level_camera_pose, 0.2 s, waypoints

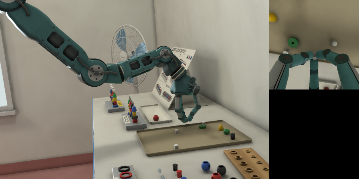R 159 336 1156, 0 100 0, -98 0 18, 6, tips 0 -11 151, 11 6 151, -9 5 151. Base. Camera 1163, -2 18 98, 100 9 0
R540584539500600500402500518006t500500500i500500500m500500500 B500500500

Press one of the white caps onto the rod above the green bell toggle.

R534577545500600500402500519014t500521487i473485480m527485479
